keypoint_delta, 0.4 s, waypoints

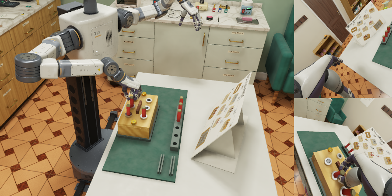R -61 799 1121, 0 100 0, 94 0 33, 14, tips 15 31 124, 24 61 125, 6 61 125, -10 42 56, -22 42 51. L 254 617 1590, 0 100 0, -78 0 62, 96, tips 15 12 123, 21 -106 124, 4 -106 125, -13 -107 122, -28 -104 102. Base. Camera 1810, 1 58 81, 100 -2 0

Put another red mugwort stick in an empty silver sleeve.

R520468497486500496514500506t500493500i500509500m500509500r500499507l501498506 B500500500
